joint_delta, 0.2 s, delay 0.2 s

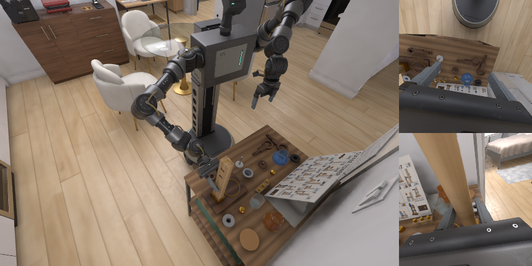R joints 82 61 -121 100 20 -32 -90, 678 -406 168, 94 10 -33, 11 -99 0, 44. L joints 143 -9 -132 101 -29 43 -156, 457 -15 336, 0 0 -100, 0 100 0, 110. Torso joints 710. Base. Camera 918 -672 953, -55 33 -77, 49 87 2

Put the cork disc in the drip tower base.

R516566484596512479457500 L498499499501500496501500 T503
